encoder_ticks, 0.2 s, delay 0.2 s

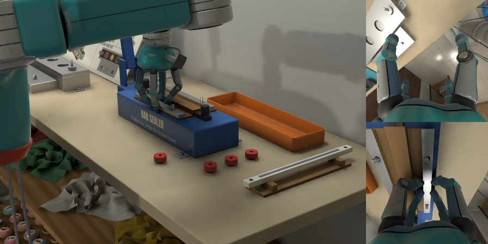R joints 92 38 -83 95 -85 79 124, 460 -89 76, 0 1 -100, -64 77 1, 21, tips 0 -16 122, 19 0 123, 0 18 123, -17 0 122. L joints 72 91 -51 130 -72 94 -32, 339 337 191, 0 0 -100, 0 -100 0, 126, tips 0 73 123, 73 0 123, 0 -73 123, -73 0 123. Torso joints 380. Camera -275 -1090 495, 58 73 -35, 78 -63 -2
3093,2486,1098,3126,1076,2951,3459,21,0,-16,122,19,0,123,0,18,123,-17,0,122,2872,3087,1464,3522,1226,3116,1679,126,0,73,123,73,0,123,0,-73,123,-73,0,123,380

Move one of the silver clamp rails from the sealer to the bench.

3105,2494,1108,3134,1092,2965,3460,6,0,-4,116,-3,0,112,0,-1,113,1,0,113,2865,3085,1458,3525,1218,3108,1680,126,0,73,123,73,0,123,0,-73,123,-73,0,123,386
